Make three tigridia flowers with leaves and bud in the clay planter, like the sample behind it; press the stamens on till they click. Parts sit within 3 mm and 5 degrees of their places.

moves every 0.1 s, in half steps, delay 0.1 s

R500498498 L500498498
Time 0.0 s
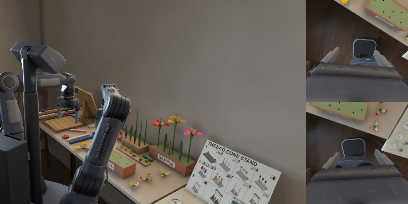C517 R452650587500600500591500458110e470586510 L392650625500600500591500458110e336587570

R500494498 L500494498
R500484498e500484500 L500484498e500484500
R498468498e500466500 L500468498e500466500
R498456498e500456500 L498454498e500456500
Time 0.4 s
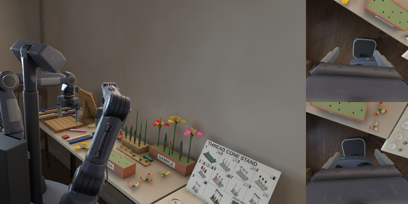C517 R452647587500600500591500458110e470585510 L392647625500600500591500458110e336586570

R500448498e500458500 L498446498e500458500
R500448498e500460500 L500448498e500460500
R500456498e500460500 L500456498e500460500
R500460498e500460500 L500462498e500460500
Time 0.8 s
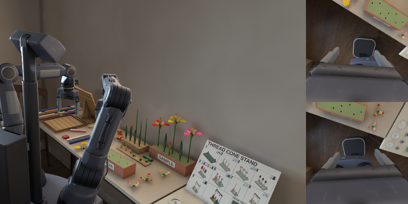C517 R452637587500600500591500458110e470575510 L392636625500600500591500458110e336576570

R500460498e500460500 L500460498e500460500
R498460498e500460500 L500460496e500460500
R498460498e500458500 L500458498e500458500
R500462496e500458500 L498462498e500458500
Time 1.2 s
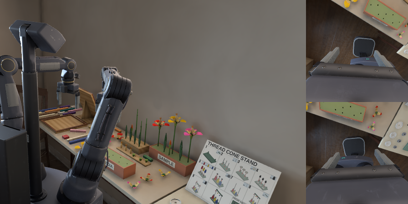C517 R452628587500600500591500458110e470567510 L392628625500600500591500458110e336567570

R500470496e500460500 L498470498e500460500
R500482498e500472502 L500482498e500472500
hold
hold
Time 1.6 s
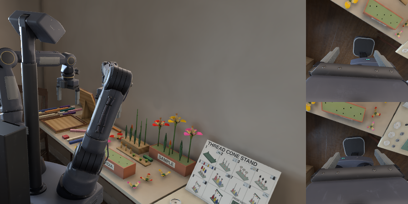C517 R452623586500600500591500458110e470558510 L392623625500600500591500458110e336559570

hold
hold
B500501500
B503505497
B507512492
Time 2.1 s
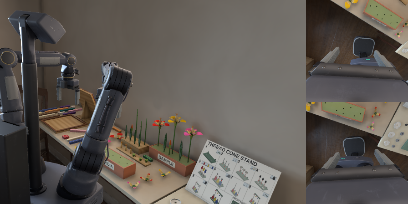C517 R452623587500600500591500458110e469559511 L392623625500600500591500458110e336559571

B512521487
B517529483
L494500502 B521536479
B525542475
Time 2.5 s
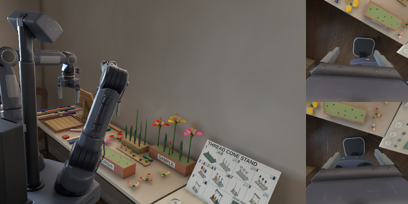C517 R449623592500600500589500455110e464559516 L391623633500600500589500455110e332559580

B529548471
B531551468
B533554466
B535558465
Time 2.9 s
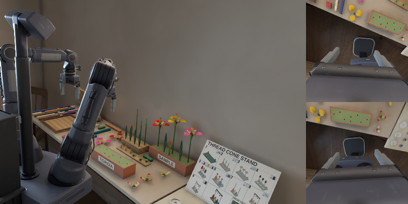C517 R442623609500600500584500446110e447559534 L387623655500600500584500446110e324559613

B535559464
B535558464
B535557465
B534556466
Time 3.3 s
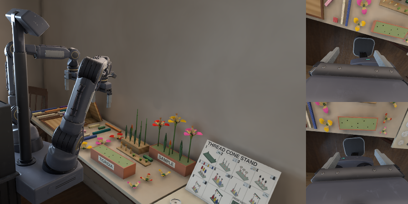C517 R436623626500600500579500438110e436559548 L386623677500600500579500438110e320559636

B531551469
B528547471
B524541475
B521536478
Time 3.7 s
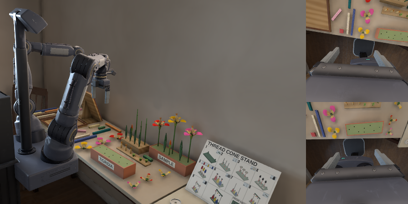C517 R432623644500600500573500431110e425559565 L388623699500600500573500431110e317559665

B516528483
B511520488
B507511493
hold
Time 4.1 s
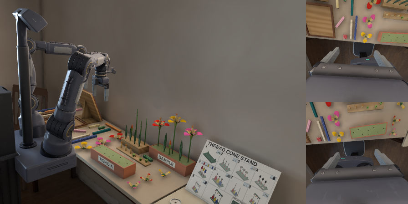C517 R431623654500600500569500427110e419559576 L389623712500600500569500427110e317559681

hold
hold
hold
hold
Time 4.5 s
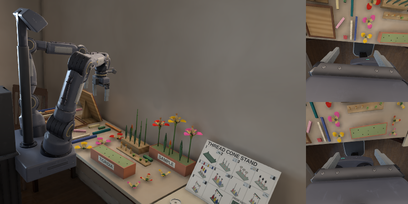C517 R431623653500600500568500427110e419559576 L390623712500600500568500427110e317559682

hold
hold
R514512502502496498460
R534526507506490494460
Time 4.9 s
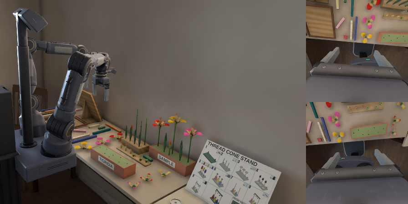C517 R431623654500600500568500427110e419559577 L390623712500600500568500427110e318559682

R556544515510482492460
R572558518514476490500
R578564522516474488500
R580566522516474488500
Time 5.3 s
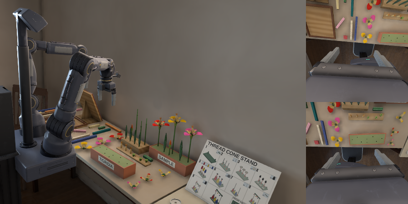C517 R445634658506600508578501438110e422559579 L390623712500600500568500427110e318559682

R579570524516474488500
R579572526518474488500
R573572526518474490460
R571574529518474492460
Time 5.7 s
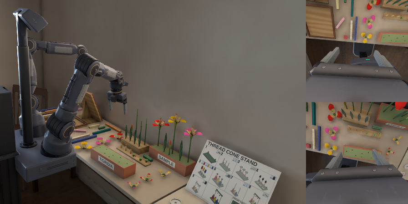C517 R460647663511598519588500452087e427561583 L390623712500600500568500427110e317559682

R565576531520474494460
R563580533520472494472
R557582535520472494500
R555582539520474494500
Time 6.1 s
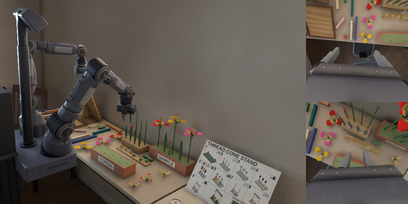C517 R475664669510594534596501471031e439568590 L390623712500600500568500427110e317559682

R553582539520474496500
R549578537520474498500
R545570531518478498500
R537556527516482498500
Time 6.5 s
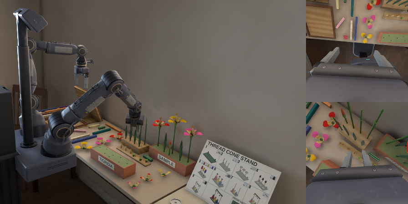C517 R487683677504588548600500491030e457584593 L390623712500600500568500427110e317559682

R522538520512488500500
R514524512508492500500
R506510506
hold
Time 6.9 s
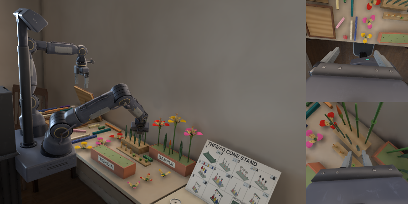C517 R493692682499583556600500501030e467597591 L390623712500600500568500427110e317559682

hold
hold
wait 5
R496496498
hold
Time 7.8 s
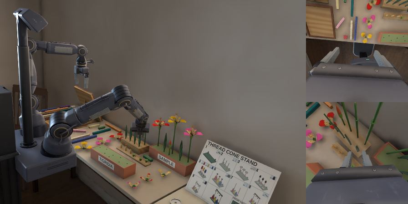C517 R493693682499583556600500502030e467598591 L390623712500600500568500427110e317559682

hold
hold
R502508508500498500500
R504520516
R500532522
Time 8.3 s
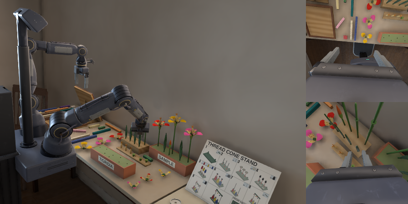C517 R493693683499583556600500502030e467599592 L390623712500600500568500427110e317559682

R499536524
R498530522
R498520514
R498508506
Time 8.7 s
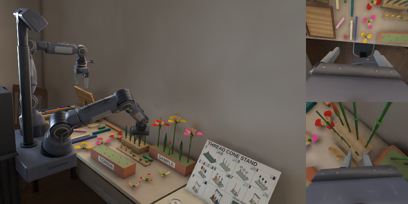C517 R494701688498583556600500503030e470605597 L390623712500600500568500427110e317559682

hold
hold
R498498498500500500470
hold
hold
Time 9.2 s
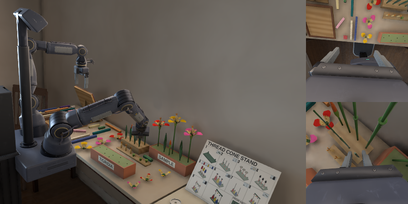C517 R494702689499583556600500503030e470606598 L390623712500600500568500427110e317559682

hold
hold
hold
hold
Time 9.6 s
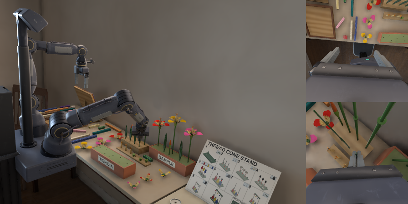C517 R493702689498583556600500503002e470606598 L390623712500600500568500427110e317559682

hold
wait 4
R498478500
R498458500
R498442500
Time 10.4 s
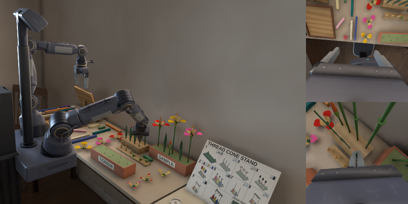C517 R493701689498583556600500503002e469605598 L390623712500600500568500427110e317559682

R494442496500498500500
R480444482500488500500
R459446465500478500500
R441452445500470500500
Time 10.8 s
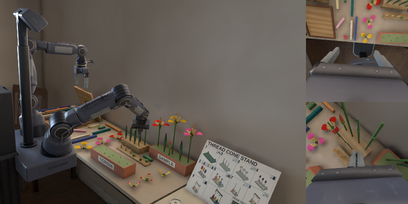C517 R492688687497583556600500506002e466597594 L390623712500600500568500427110e317559682

R425456436500466500500
R416464430500464500500
R412472428500462500500
R410488428498462502500
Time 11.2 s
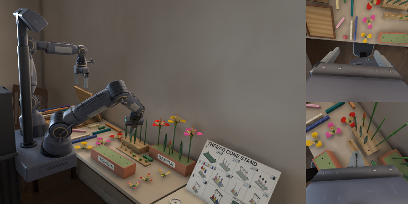C517 R477679674484583553596499530002e462589580 L390623712500600500568500427110e317559682

R408502428498462502500
R409514432500464500500
R411520436500464500500
R421520444500468500500
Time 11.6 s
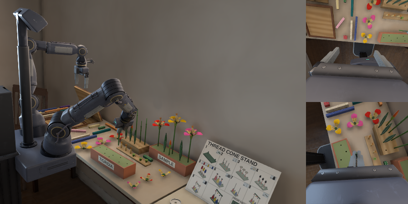C517 R457679659470583547584499555002e458586569 L390623712500600500568500427110e317559682

R431518449500474500500
R453512465500482500500
R470508479500488500500
R486504490
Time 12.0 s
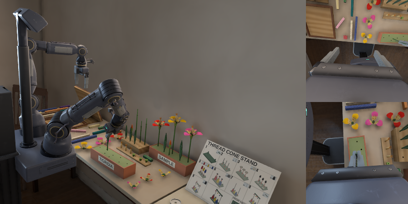C517 R443683649462583540571499570002e456585565 L390623712500600500568500427110e317559682

R494500496498498500500
hold
R498498500500500500500
hold
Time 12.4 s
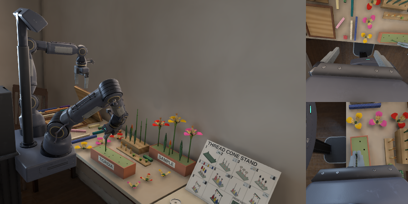C517 R441683648460583538569500572002e456585565 L390623712500600500568500427110e317559682

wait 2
R496504492
R492508488
R494508492
R498508496
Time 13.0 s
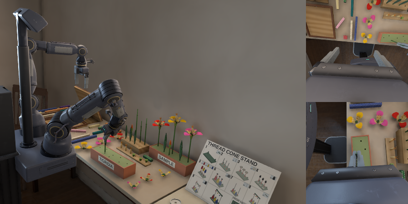C517 R440685646461583538569500572002e456585564 L390623712500600500568500427110e317559682

R498508498
R498508500
R498506500
R498504498
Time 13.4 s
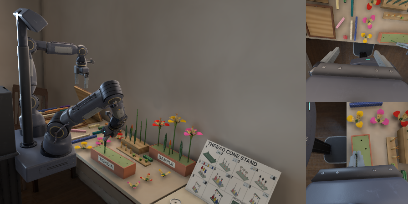C517 R440687646460583538569500572002e458587565 L390623712500600500568500427110e317559682

R498502498
hold
hold
R498516500
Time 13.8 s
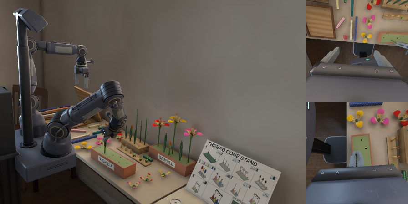C517 R440687646460583538569500572002e458587565 L390623712500600500568500427110e317559682

R498532500
R498534500500500498500
R496526500500500498514
R496514500
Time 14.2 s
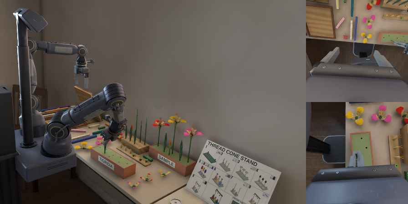C517 R440693646461584538569499572002e461590566 L390623712500600500568500427110e317559682

hold
R498500500
hold
hold
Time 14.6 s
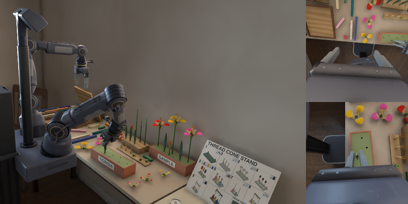C517 R440695646461584538569499572016e462591567 L390623712500600500568500427110e317559682

hold
R506484492
R514466484
R524448477
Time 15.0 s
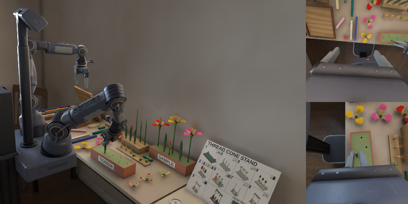C517 R441692645461584538569499572016e461590566 L390623712500600500568500427110e317559682

R531436475500500500514
R544432483500506500500
R554434495502514502500
R562452521504520504500
